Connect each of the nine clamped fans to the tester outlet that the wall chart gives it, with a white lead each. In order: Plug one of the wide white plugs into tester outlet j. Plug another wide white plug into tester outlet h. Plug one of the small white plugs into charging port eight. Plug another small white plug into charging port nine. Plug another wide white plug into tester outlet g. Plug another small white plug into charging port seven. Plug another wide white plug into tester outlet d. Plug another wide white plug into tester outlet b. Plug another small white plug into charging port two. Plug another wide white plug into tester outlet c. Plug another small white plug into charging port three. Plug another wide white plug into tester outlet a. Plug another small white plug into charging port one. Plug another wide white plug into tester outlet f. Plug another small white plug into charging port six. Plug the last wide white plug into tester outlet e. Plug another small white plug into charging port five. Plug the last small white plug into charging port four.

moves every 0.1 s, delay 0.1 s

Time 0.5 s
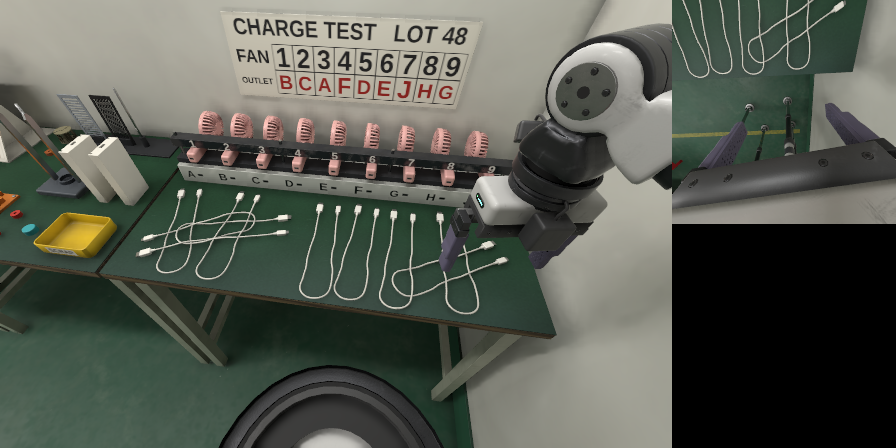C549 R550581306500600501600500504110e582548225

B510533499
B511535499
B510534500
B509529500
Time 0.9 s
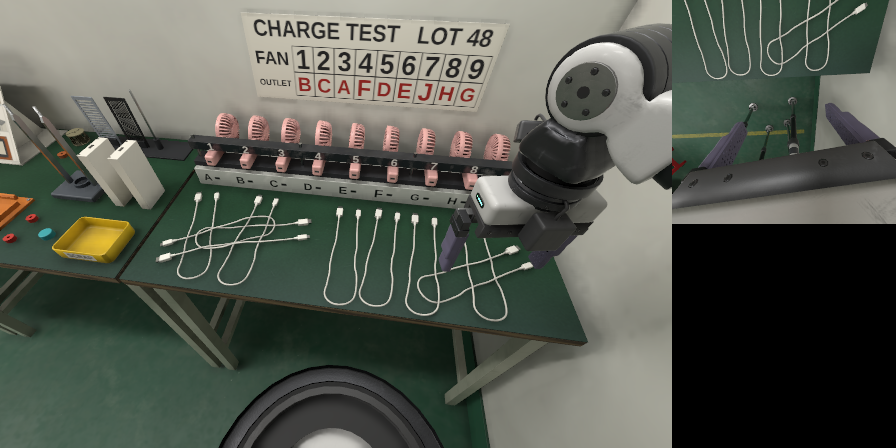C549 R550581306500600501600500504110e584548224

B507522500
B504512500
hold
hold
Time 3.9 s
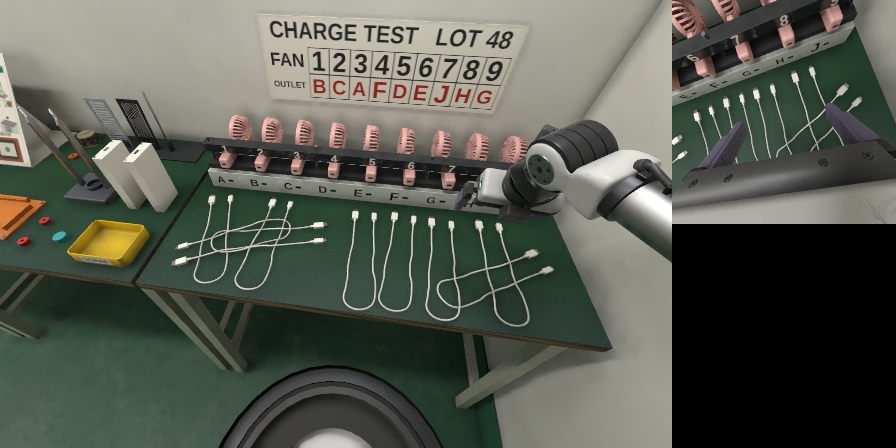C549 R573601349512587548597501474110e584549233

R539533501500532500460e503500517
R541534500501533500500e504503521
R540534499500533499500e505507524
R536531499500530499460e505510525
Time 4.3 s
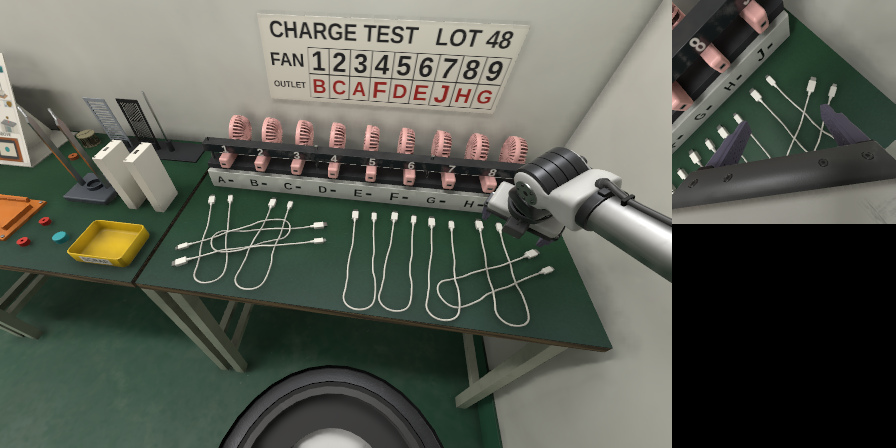C549 R592616349534587536571501430090e585549239

R531527499500526499460
R524521499500520499460
R516515499500514499460
R509509499500508500473
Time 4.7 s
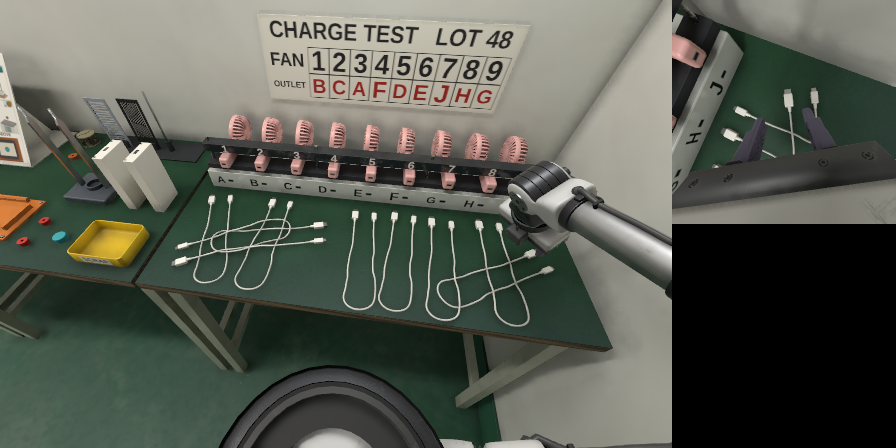C549 R604626349545587522543501410044e587554249

R505504500500504500500
R502501500
hold
hold
hold
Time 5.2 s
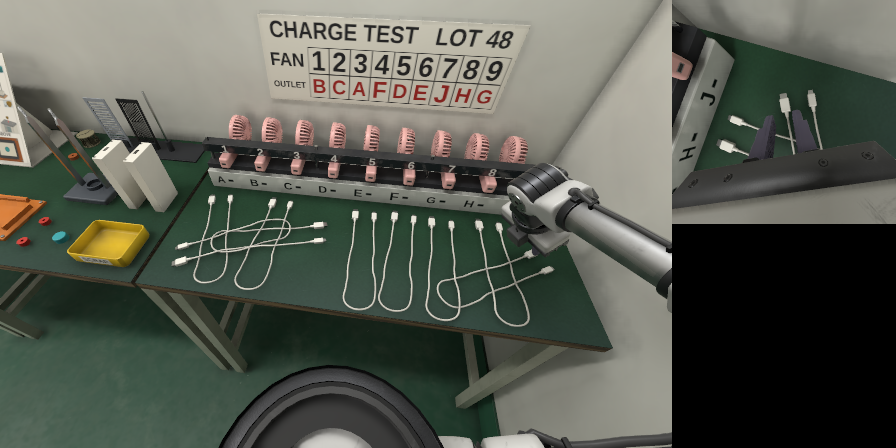C549 R606628349546587519538501408025e587556251

hold
R506506502
R512513503
R513519503e502510505
R510521503e502510505
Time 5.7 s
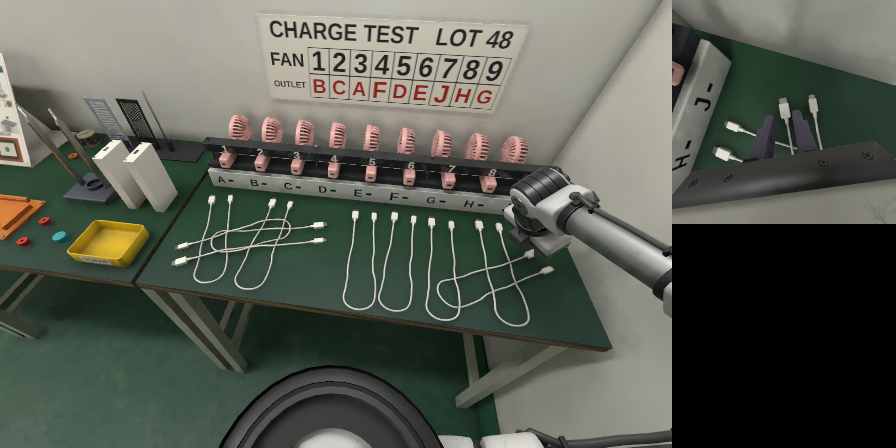C549 R609632350546587519538501408025e588558251

R506518502e502511504
R503513501e501507503
R501506500
R500502500500501500500
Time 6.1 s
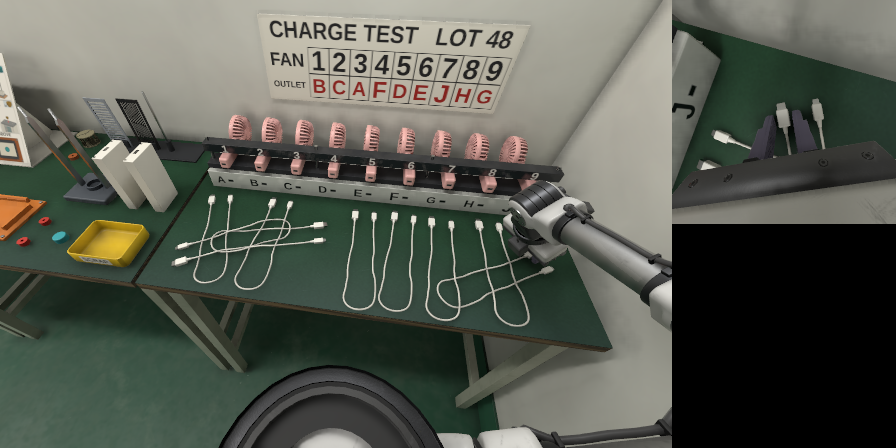C549 R612638351546587520538501408025e588562253

hold
R500502500500500501476
hold
R500502500500500500500
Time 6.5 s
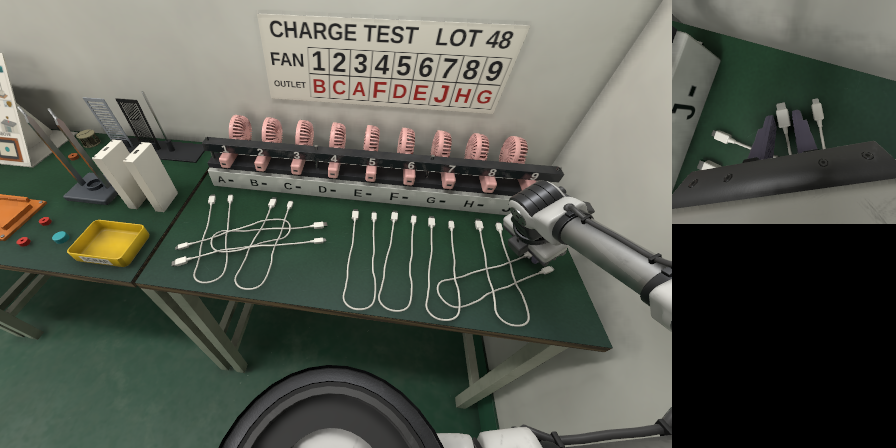C549 R612638351546587520538501407025e589562253

hold
hold
hold
hold
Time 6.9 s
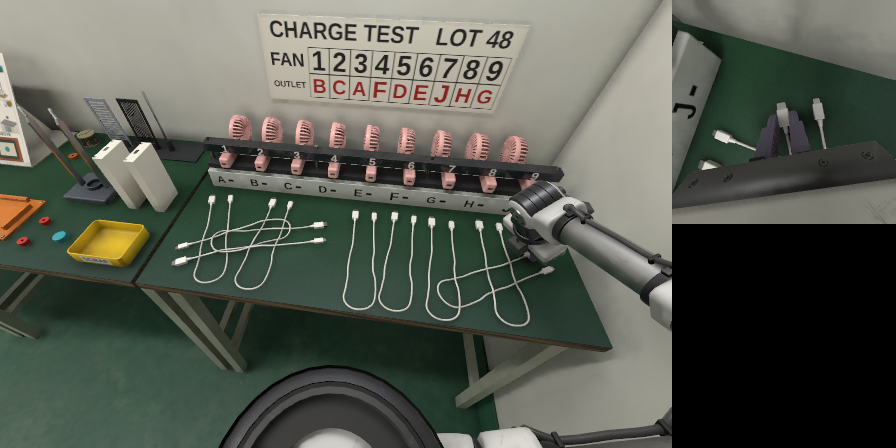C549 R611638351546587520538501407015e589562253

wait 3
R501491500500499500500
R501481502500496500500
R502479509500487500500
R502485515500477500500e499494492
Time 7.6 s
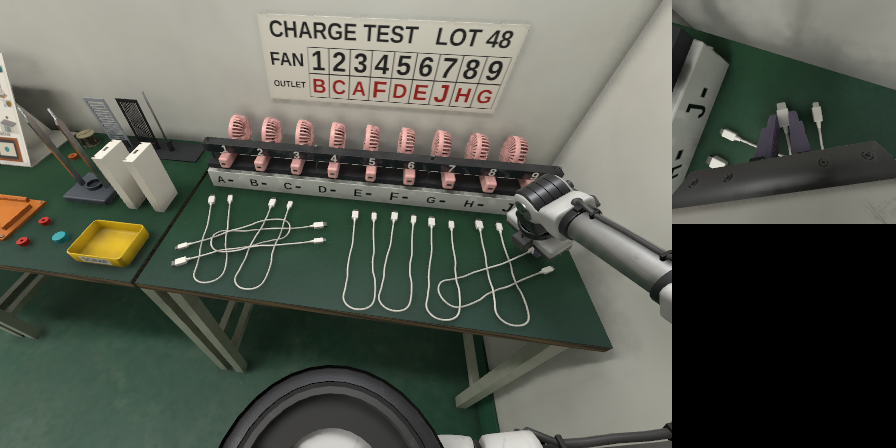C549 R612633352545587522542501409015e588560252

R502493519500471500500
R502497519501469500500
R502499520501467500500
R502499520501467499500
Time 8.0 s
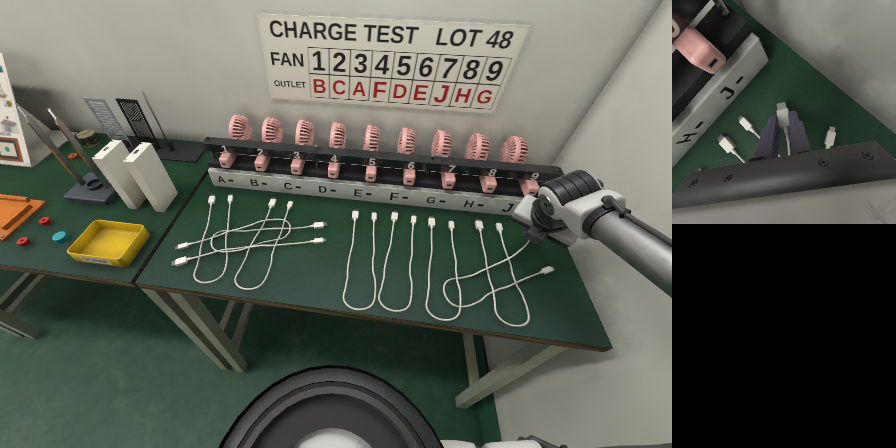C549 R613630359532586539576501435015e588560249

R501500519501469499500e502514501
R501500517501472500500
R501501516501478500500
R501504515500483500500
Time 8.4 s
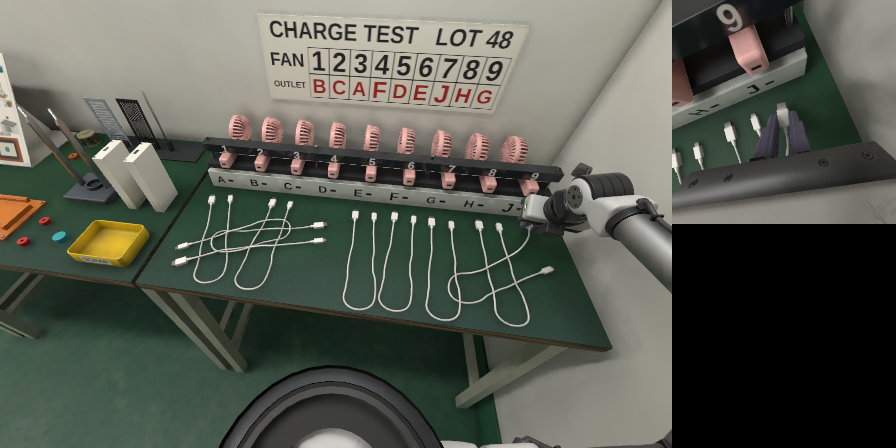C549 R613630367513585550596501472015e589567249

R501505512500490499500
R501505508
R501503505
R501502503500500500500
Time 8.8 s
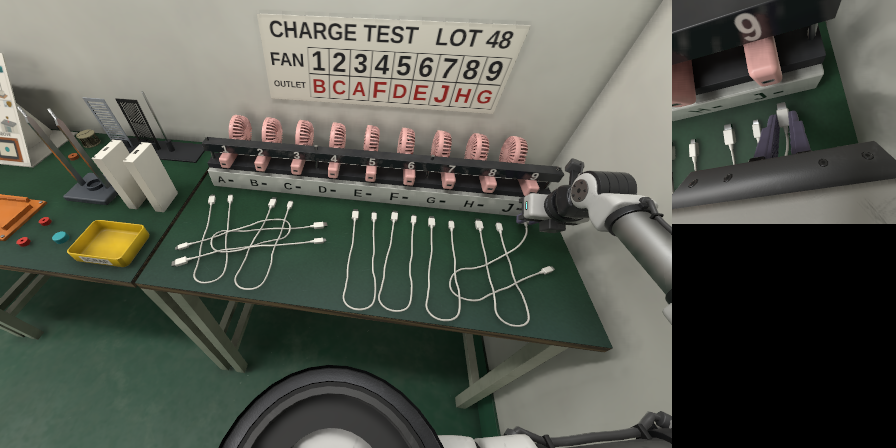C549 R614632372508585552599501484015e590572254

hold
hold
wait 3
R500499505
R500498509500499500500
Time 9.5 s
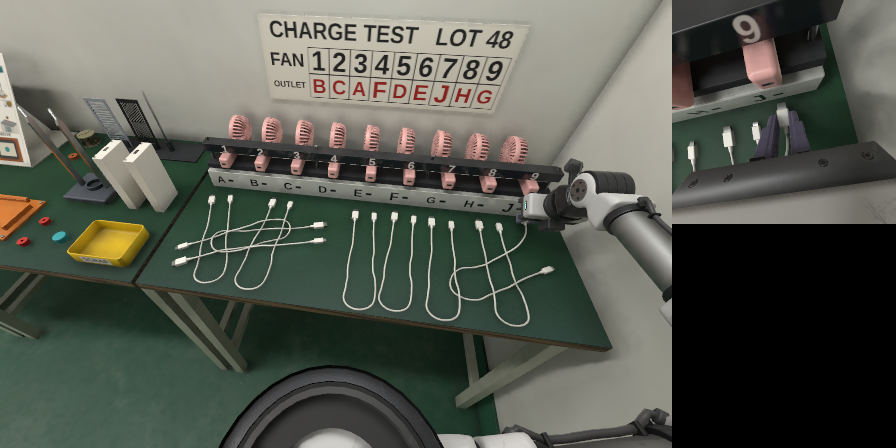C549 R614632372508585552599501484015e590573254

R501499511
R502500511
R502500511e499499513
R501499512e498498510
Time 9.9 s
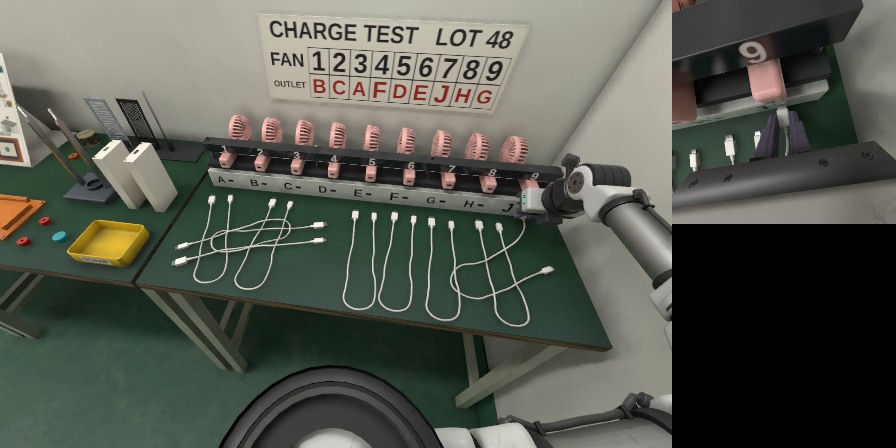C549 R614632376507586551599501485015e589574259

R502499511e499500509
R501499507e500501504
R500499502
R500499499
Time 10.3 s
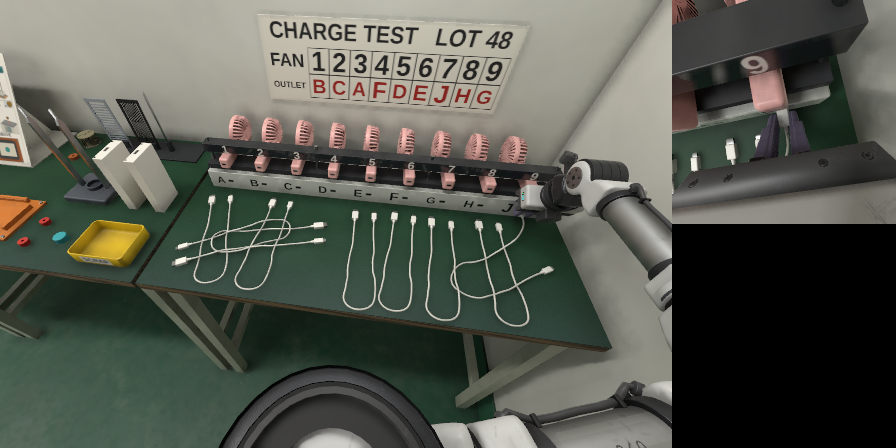C549 R614632378506586550599501485015e589573262

R500499498
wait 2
R500499500500500500510
hold
R500499500
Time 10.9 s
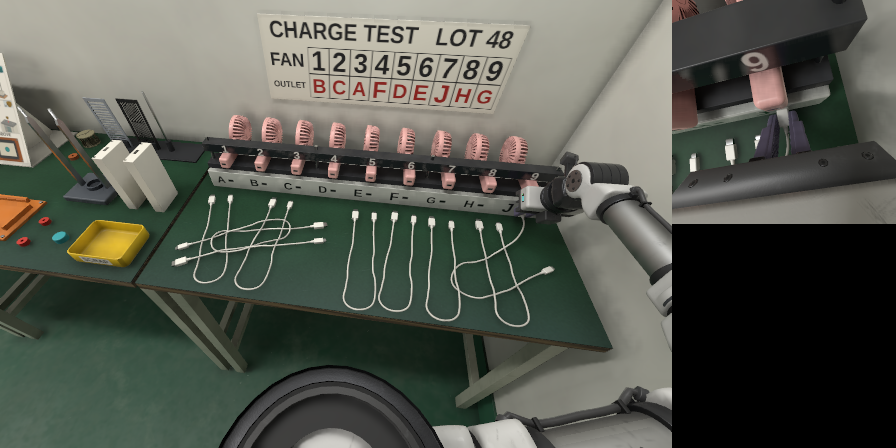C549 R614632377507585552599501485015e589573260

hold
R500499500
hold
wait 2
R498490494
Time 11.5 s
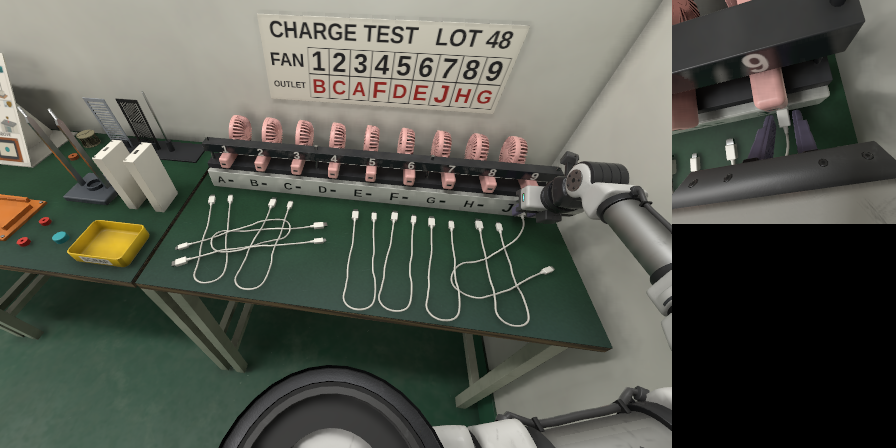C549 R615632378507585552599501485025e589573260

R494480487
R481477481500501500500e500479477
R465483480499501501500e499477477
R454495484499501501500e498481481
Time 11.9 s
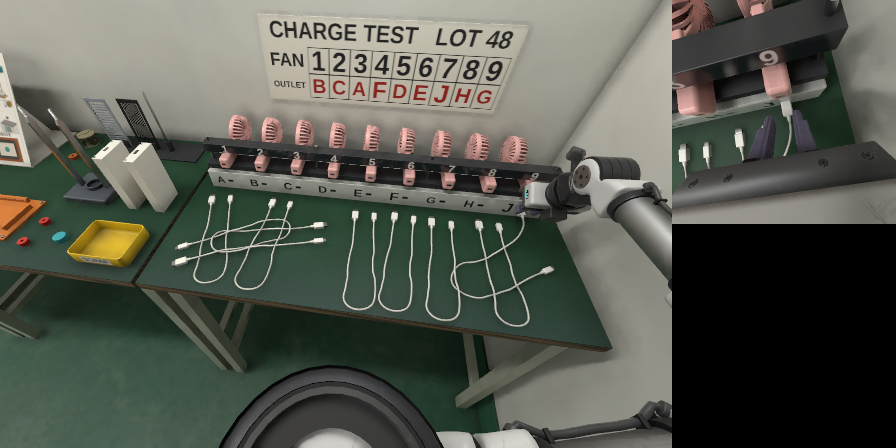C549 R611625373508585552599501485025e589568254

R452505490499501501500
R460510493499501500500
R472508496499501500500
R485507498
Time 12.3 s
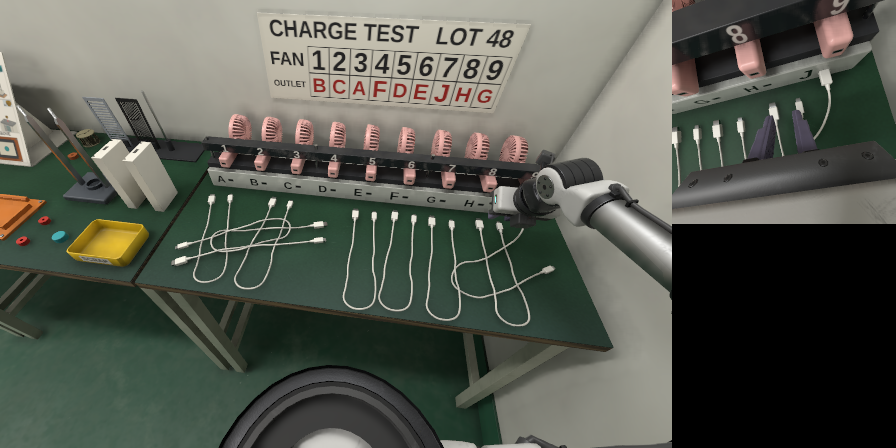C549 R592625368508586551599501483025e589562249

R493505499
R498503500
R499501500
hold
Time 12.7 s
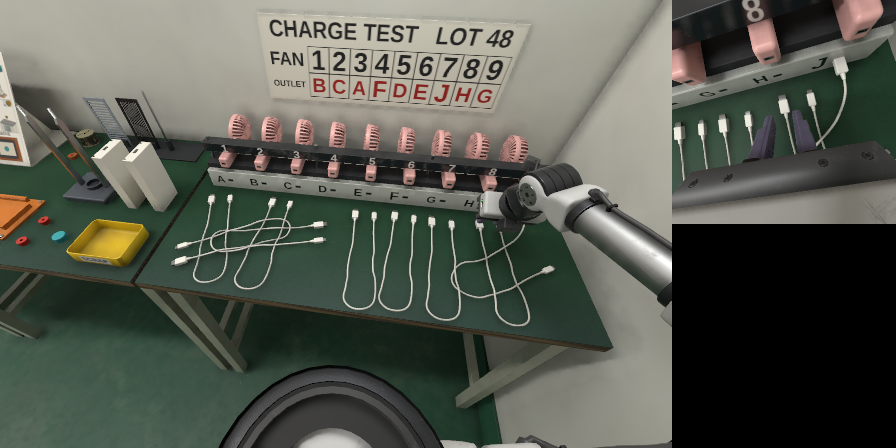C549 R588627367508586550598501482025e589562249

hold
hold
R501506506
R502513511500499500500e501506513
R502519512e501509514
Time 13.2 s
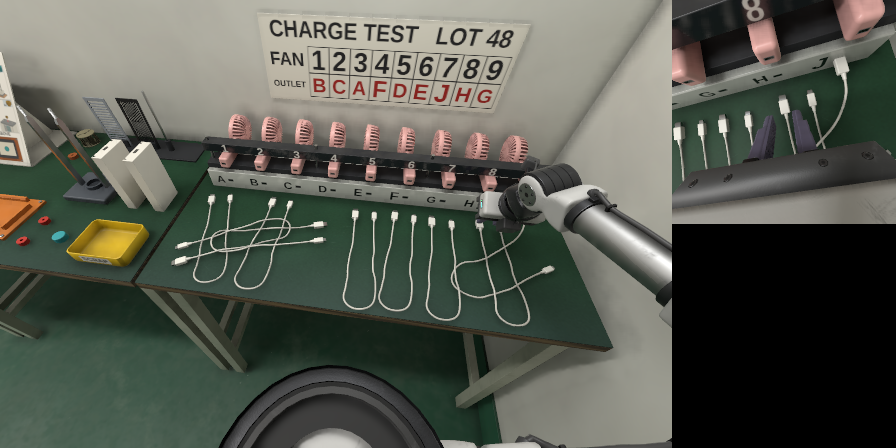C549 R588627367508586550598501482025e589563250

R502521510500499500500e501511512
R500519506
R500513503
R500507501
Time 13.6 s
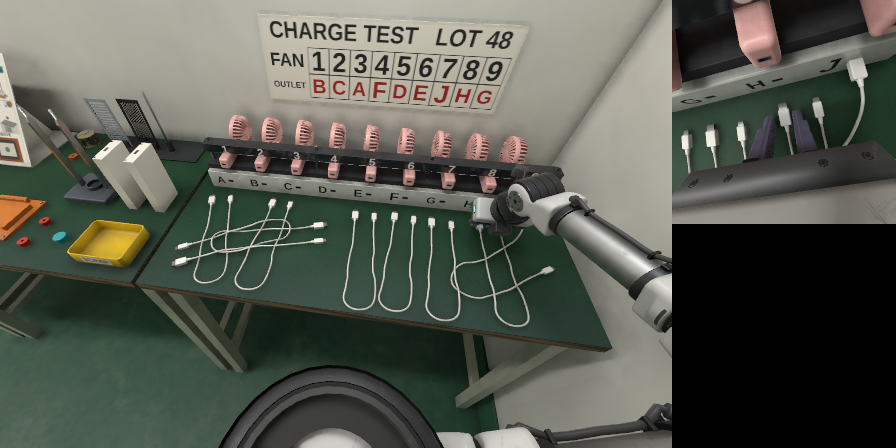C549 R589637372507586550599501484025e589568255

hold
hold
R500502500500500500475
hold
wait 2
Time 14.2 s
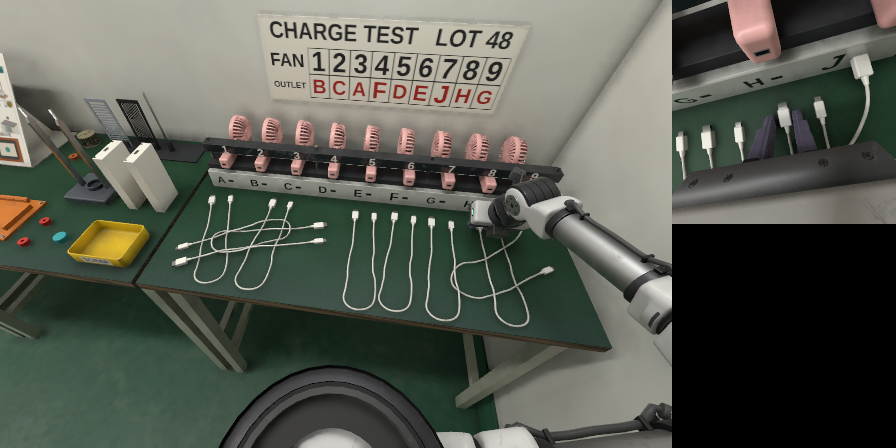C549 R589638373508586550599501484025e589569255

hold
hold
R500502501
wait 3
R501491501
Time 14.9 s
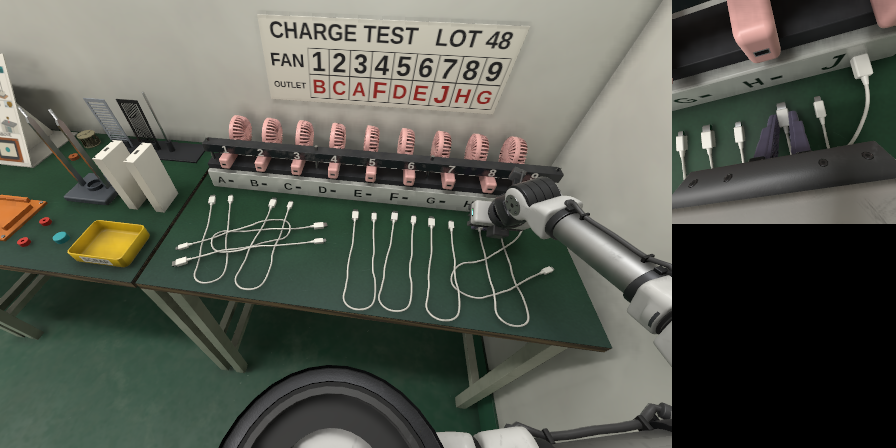C549 R589638372508586550599501484015e589569255

R501482501
R503480503500499500500
R504487504501499500500
R504495507
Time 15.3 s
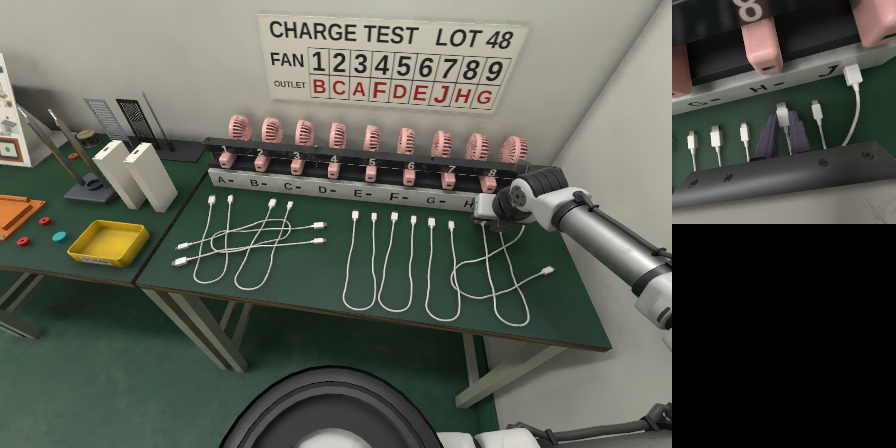C549 R589632373507586550599501484015e589567255

R502501506
R500503505
R500502503e499497504
R500501501
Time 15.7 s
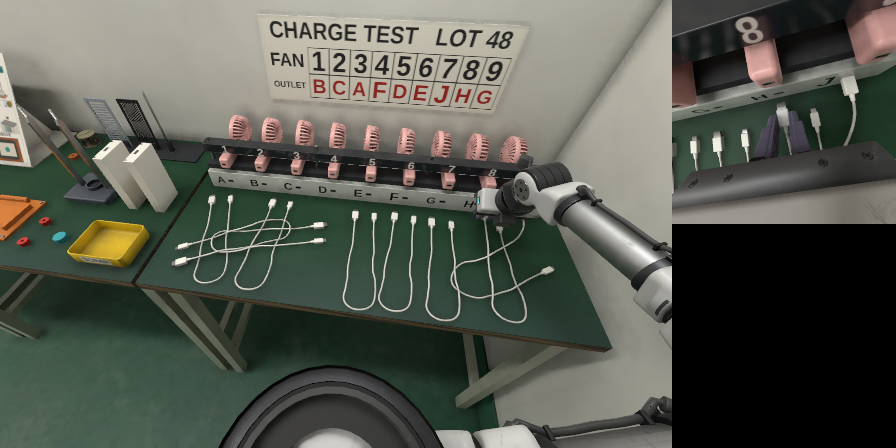C549 R590632375507586551599501485015e589568256

hold
hold
hold
hold
R501500504
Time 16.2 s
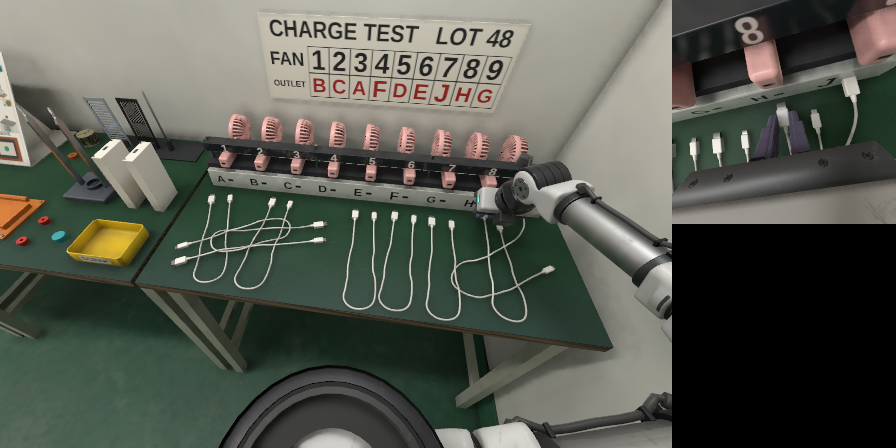C549 R590631376507586551599501485015e589566257

R502500509
R501500511
R501500511
R502500511
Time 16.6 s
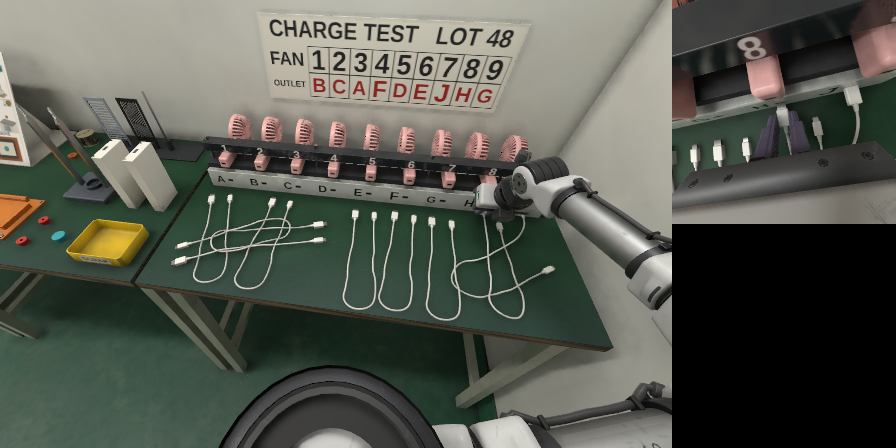C549 R591631379507586551599501485015e589567260

R502499512
R502500511
R501500507
R501500502
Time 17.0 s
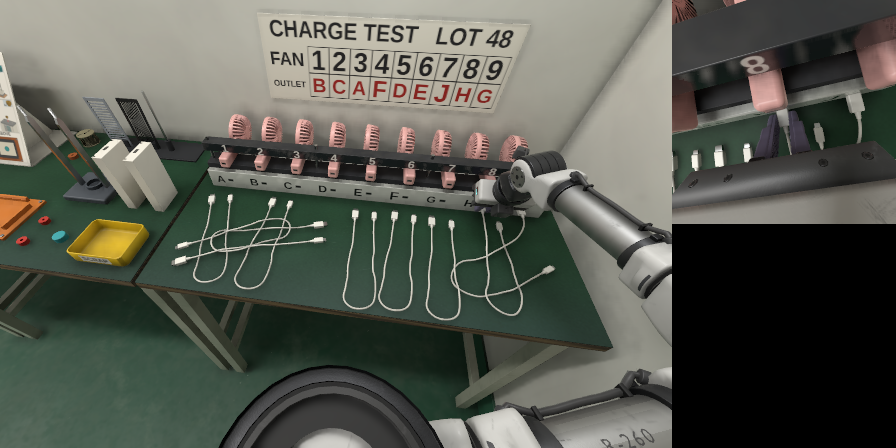C549 R591631381507587550599501485015e588567263

R500500499
R500500498
hold
hold
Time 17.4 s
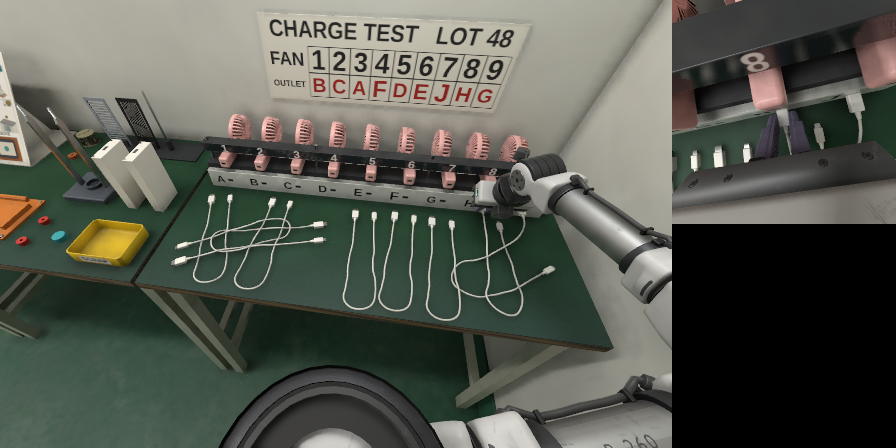C549 R591631381507586551599501485015e588568262

R500499500500500500510
hold
hold
hold
hold
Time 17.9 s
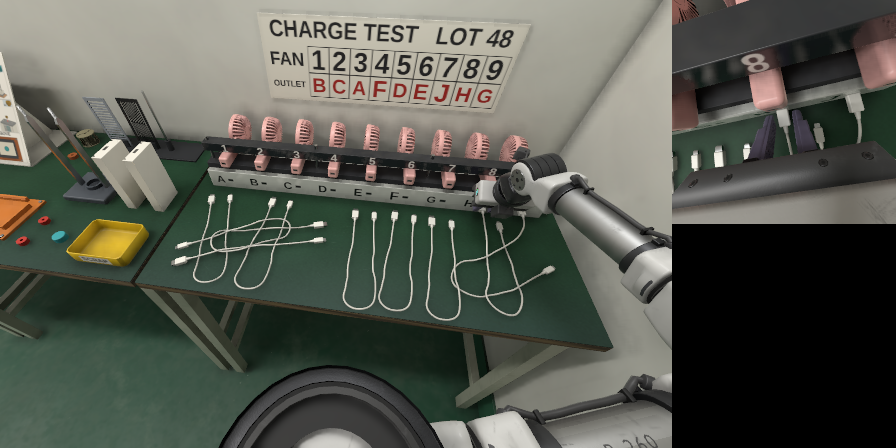C549 R591631381507586551599501485025e588568262

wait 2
R500490494e500491493
R501480485e500485485
R509479474e501487474
R517488467499501501496e501493468
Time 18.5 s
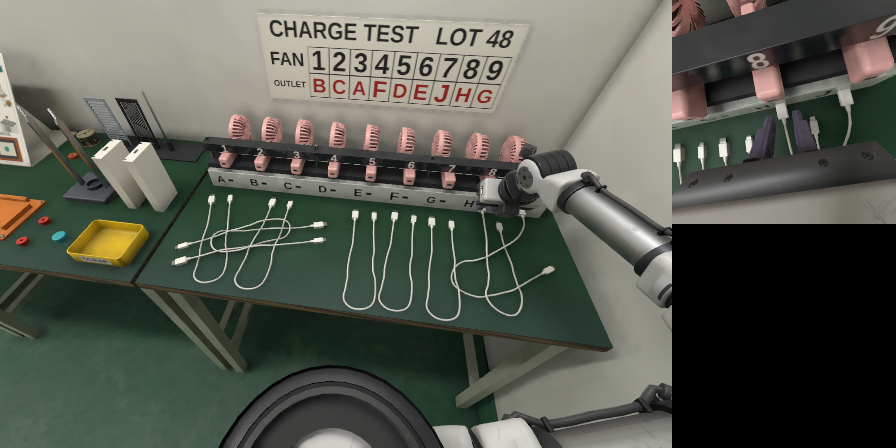C549 R592626377507585551599501485025e589564259

R520499471
R517508479499501500500
R511509489
R505507495
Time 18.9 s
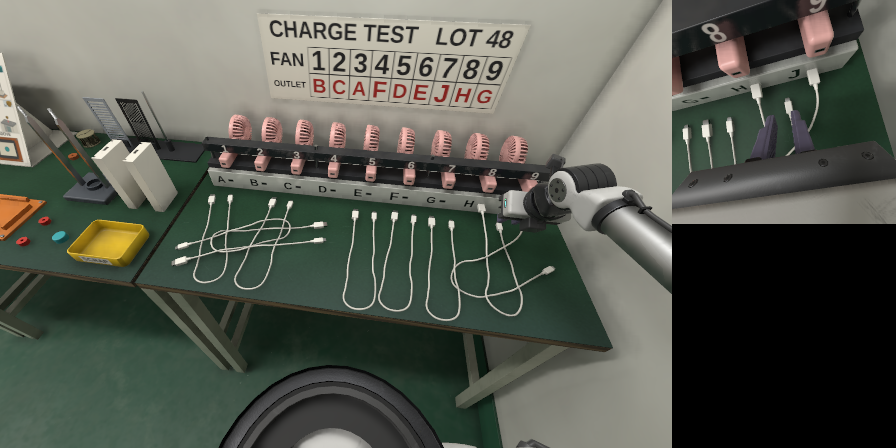C549 R599626366508586550599501483021e589564248

hold
hold
hold
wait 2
R502507506
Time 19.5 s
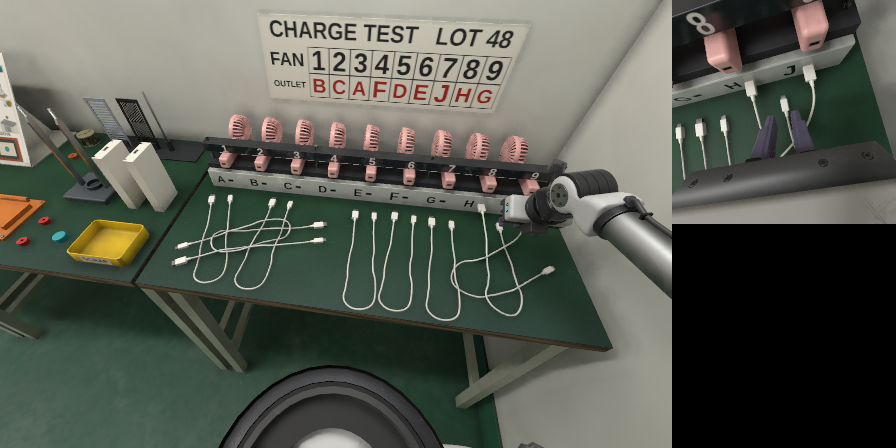C549 R600627365508586550599501483021e589565247

R503513512
R503519514
R503521511
R501518506e500507508
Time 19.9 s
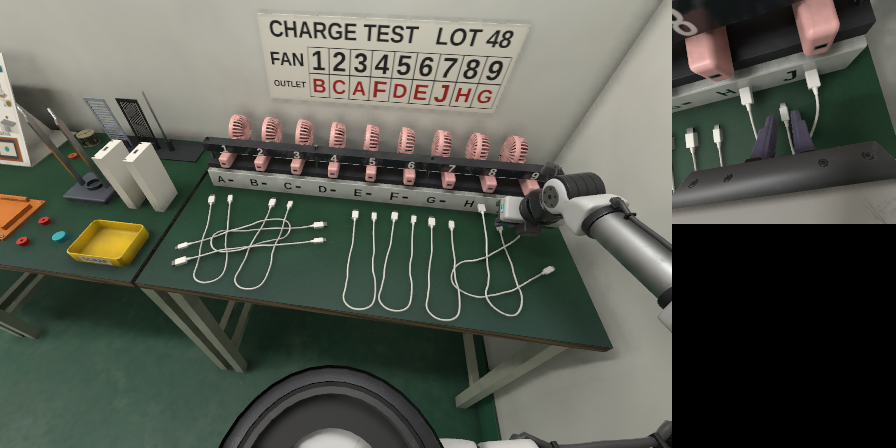C549 R601633370508586550599501483021e589568251

R500513503500500500500
R500506501
hold
hold
R500502500500500500479
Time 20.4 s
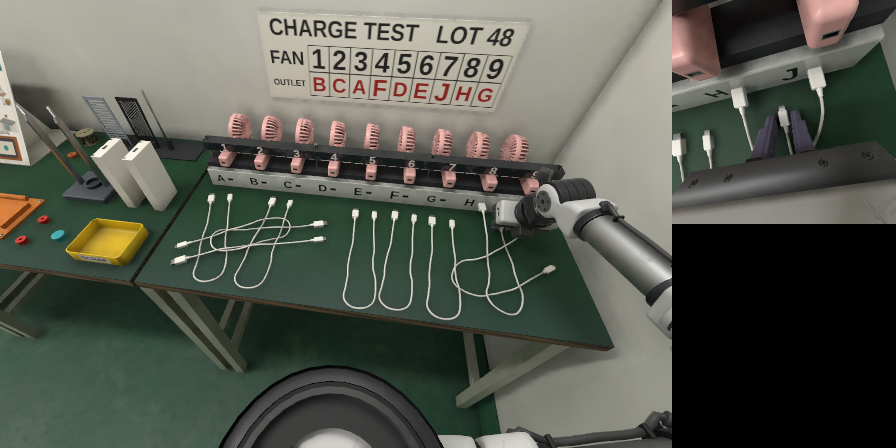C549 R601636371508586550599501483021e590570253

hold
hold
hold
hold
hold
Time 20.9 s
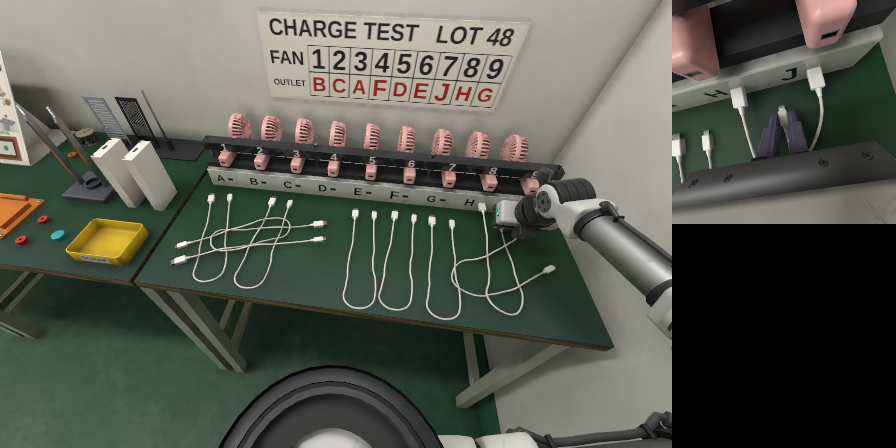C549 R601636371508586550599501483011e590570253

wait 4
R498490501
R496477501
R488463501e498481497
R480458501501499500500e497476497
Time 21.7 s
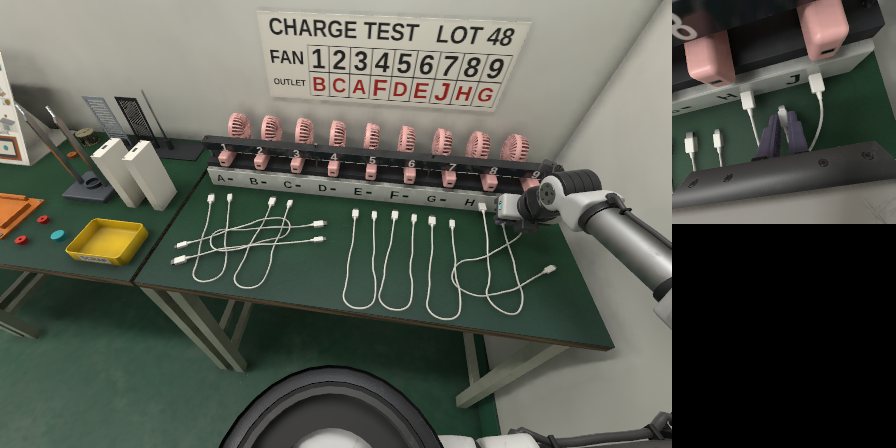C549 R600632371508586550599501483011e589568253

R478463503e496476499
R481472506501499500500e497484502
R487484508e498491505
R493493508
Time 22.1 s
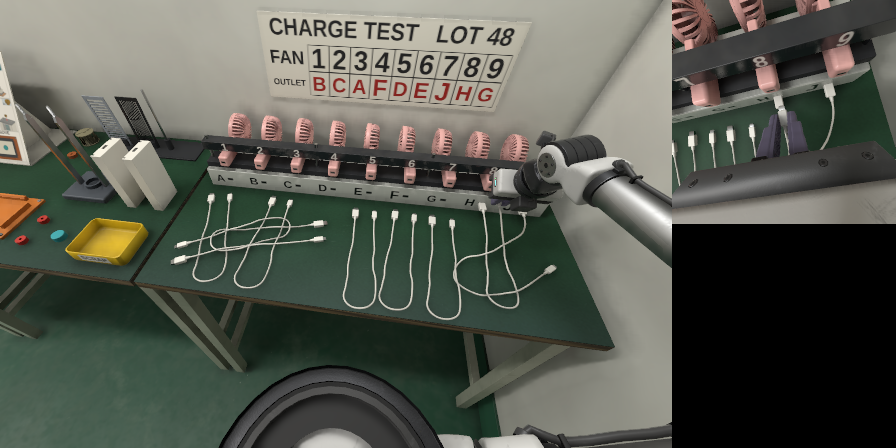C549 R591616373507585552599501485011e588559252

R498499506
R500501504
hold
hold
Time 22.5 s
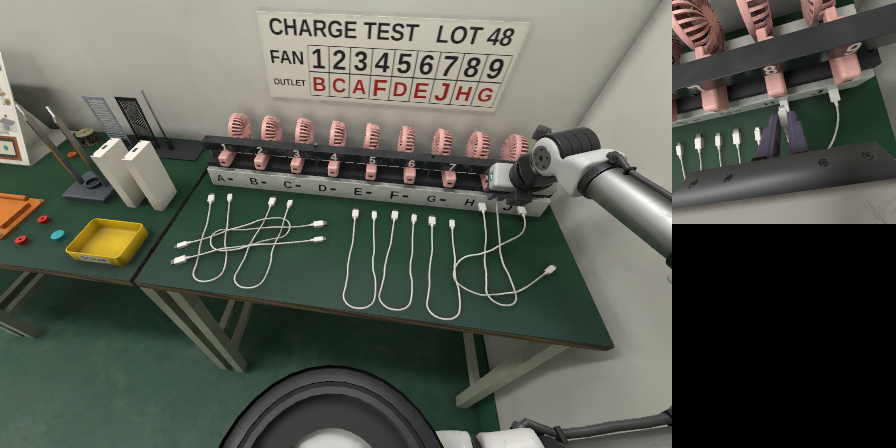C549 R590615375507585552599501485011e588558255

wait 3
R501500504
R501500509
R501500511
R501500510
